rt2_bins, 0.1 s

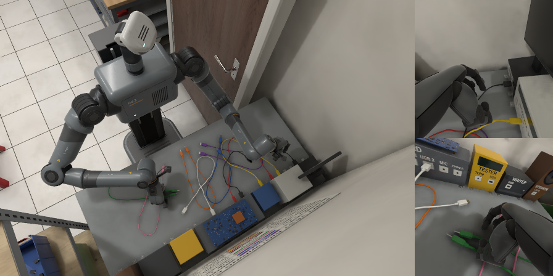R 449 -133 14, 7 24 -97, 88 -48 -6, 9, tips 17 28 108, 26 64 109, 6 44 75, -13 40 67. L 579 431 120, 38 5 -92, 33 -94 9, 13, tips 17 -26 108, 26 -67 109, 6 -44 74, -13 -40 67. Base. Camera 674 -149 1342, -26 25 -93, 53 84 7

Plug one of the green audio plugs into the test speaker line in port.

0 128 128 124 128 128 128 231 128 128 128 128 128 128 128 128 128 128 128 128 128 128 128 128 128 128 221 128 128 128 128 128 128 128 128 128 128 128 128 128 128 128
